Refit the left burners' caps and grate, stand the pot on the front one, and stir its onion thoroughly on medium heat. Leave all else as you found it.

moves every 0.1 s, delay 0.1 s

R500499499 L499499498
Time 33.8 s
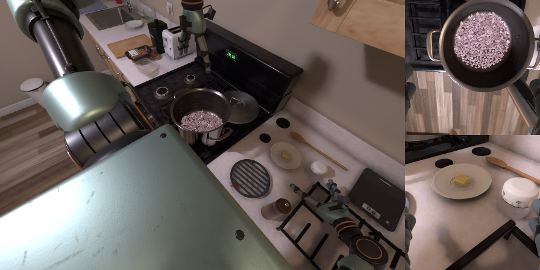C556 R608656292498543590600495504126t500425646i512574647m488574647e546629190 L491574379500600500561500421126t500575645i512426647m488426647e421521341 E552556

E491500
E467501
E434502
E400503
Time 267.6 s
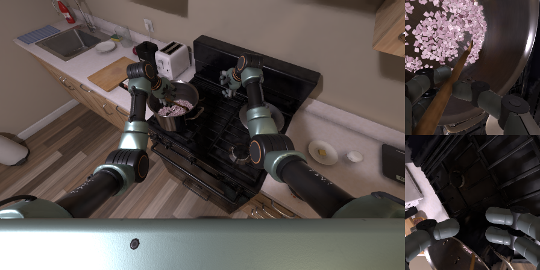C558 R524630402473584546536554424026t500478630i512521631m488521631e546598297 L463633389531586540554449567001t500487633i512469647m488470647e443607290 E500557

Lt500499497
Lt500503499
Lt500506500
L501500499t500505500i500503500
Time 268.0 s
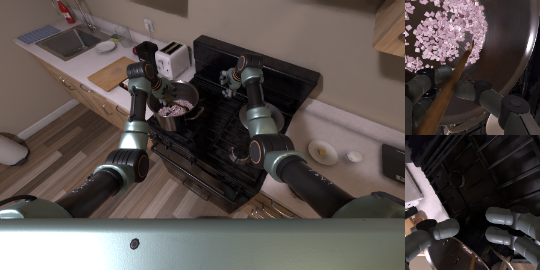C558 R524630402473584546536554424026t500478630i512521631m488521631e546598297 L463633389531587539554450568003t500490633i512471647m488470647e443607290 E500557

Lt500502498i499500500
Lt500496495i499499500m501501500
Lt500491492i500502499
Lt500487489
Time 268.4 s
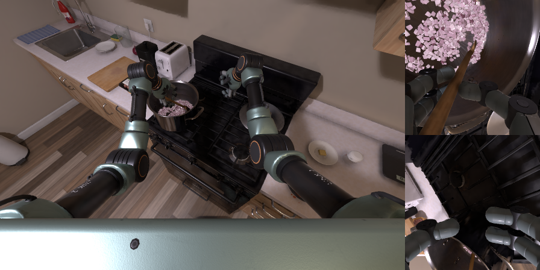C558 R524630402473584546536554424026t500478630i512521631m488521631e546598296 L463634389531587538554451568005t500494631i512472647m488471647e443607290 E500557

Lt500484485
L499498498t500481482m500499500
L499497498t500482482i500506499
L501495498500504504500i500509499
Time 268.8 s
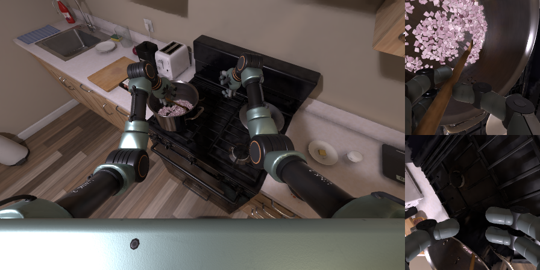C558 R524630402473584546536554424026t500478630i512521631m488521631e546598297 L463633389531586539554450567000t500487629i512469646m488470647e443607290 E500557

L503493498500509508500t500486484m501502500
L504490498501514511500
L504489499502517513500
L505488499503519514500
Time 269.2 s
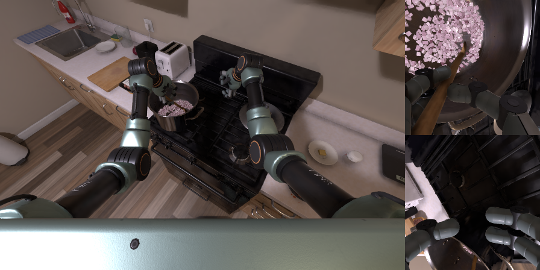C558 R524630402473584546536554424026t500478630i512521631m488521631e546598297 L464629389528588538568454557000t500483627i512468647m488467647e446604292 E500557

L505489499503521514500
L504492499503522515500
L505493498503524515500
L505495497503525515500
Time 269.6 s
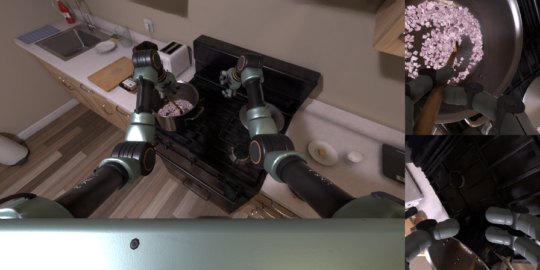C558 R524630402473584546536554424026t500478630i512521631m488521631e546598296 L466626389521592535589468531000t500480624i512472646m488463647e450601294 E500557

L504495498503527516500
L503497497503528516500m500509499
L501496497503529515500
L501496497502530514500
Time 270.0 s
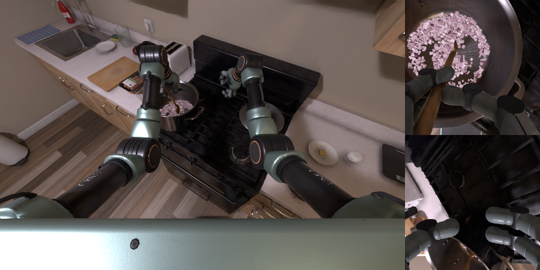C558 R524630402473584546536554424026t500478630i512521631m488521631e545598296 L467625388513594532599489493000t500479623i512472646m488462647e453599295 E500557

L500496498501532514500t500493490i500505499
L499497498501532514500
L498498498501532514500
L498497499500532513500
